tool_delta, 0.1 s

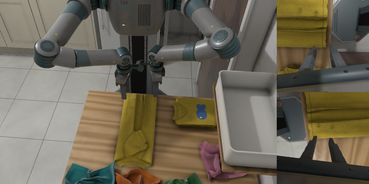R -79 1113 1011, 0 100 0, -28 0 -96, 40. L 79 1122 1038, 0 100 0, -7 0 100, 43. Base. Camera 1184, -1 74 68, 100 1 0

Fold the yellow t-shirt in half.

R503466520500500482500 L504501512500500515500 B500500500
